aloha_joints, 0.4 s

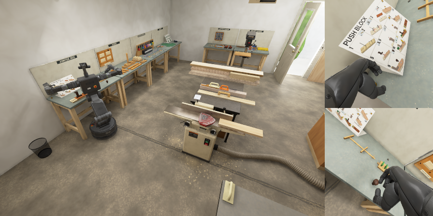R joints 70 105 -62 116 109 -59 -18, 340 -431 1067, 0 1 -100, 88 48 0, 6, tips 18 32 106, 18 62 108, 6 43 74, -10 40 66, -22 39 59. L joints 71 90 -73 91 106 -52 -27, 426 514 988, 0 -1 -100, -93 37 0, 37, tips 15 -21 124, 24 -73 125, 6 -73 125, -10 -40 66, -22 -39 60. Torso joints 323. Base. Camera -2518 424 2289, 63 -50 -59, -62 -78 -1
[1.238, 1.576, -1.281, 1.588, 1.851, -0.916, -0.463, 0.38, 0.015, -0.021, 0.124, 0.024, -0.073, 0.125, 0.006, -0.073, 0.125, -0.010, -0.040, 0.066, -0.022, -0.039, 0.060, 1.213, 1.828, -1.077, 2.029, 1.905, -1.022, -0.313, 0.06, 0.018, 0.032, 0.106, 0.018, 0.062, 0.108, 0.006, 0.043, 0.074, -0.010, 0.040, 0.066, -0.022, 0.039, 0.059, 0.323, 0.000, 0.000, 0.000]

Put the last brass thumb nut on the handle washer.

[1.180, 1.340, -1.286, 1.138, 1.915, -0.873, -0.652, 0.39, 0.015, -0.021, 0.124, 0.024, -0.073, 0.125, 0.006, -0.072, 0.125, -0.010, -0.040, 0.066, -0.021, -0.039, 0.060, 1.213, 1.828, -1.077, 2.028, 1.905, -1.022, -0.313, 0.06, 0.018, 0.031, 0.106, 0.018, 0.062, 0.108, 0.006, 0.043, 0.074, -0.010, 0.040, 0.066, -0.022, 0.039, 0.059, 0.323, 0.000, 0.000, 0.000]
